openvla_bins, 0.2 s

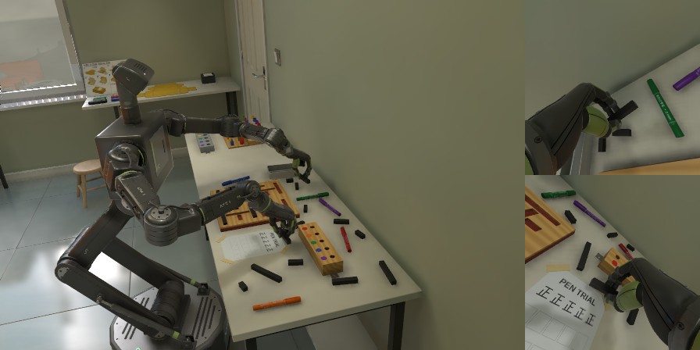R 71 196 1424, 11 90 42, 94 -23 24, 10, tips 15 35 124, 24 60 125, 7 60 125, -10 42 56, -22 42 51. L 171 2 1791, 12 88 46, -92 27 -28, 10, tips 15 -33 124, 24 -59 125, 6 -57 125, -10 -41 57, -22 -42 52. Base. Camera 832, -7 -90 -42

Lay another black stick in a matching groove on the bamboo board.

115 114 137 127 103 113 0 128 128 128 128 128 128 128 128 128 128 128 128 128 128 128 99 118 121 135 145 128 0 128 128 128 128 128 128 128 128 128 128 128 128 128 128 128 128 128 128
